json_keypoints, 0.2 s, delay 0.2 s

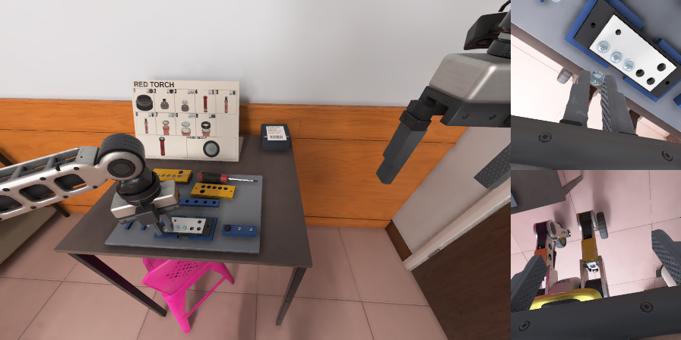R 301 -205 314, 0 0 -100, 0 -100 0, 110. L 348 236 73, -1 0 -100, 40 -92 0, 13. Base. Camera 124 5 461, 75 5 -66, 6 -100 0
{"right": {"points": [300.7, -205.4, 433.5, 300.6, -140.4, 313.5, 300.5, -270.4, 313.5]}, "left": {"points": [348.7, 236.4, 193.4, 354.7, 220.9, 73.4, 341.4, 251.6, 73.5]}, "base": [0.0, 0.0, 0.000]}

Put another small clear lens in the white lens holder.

{"left": {"points": [367.4, 199.5, 192.3, 381.1, 195.2, 72.3, 353.8, 203.7, 72.3]}, "base": [-0.3, 0.0, 0.000]}
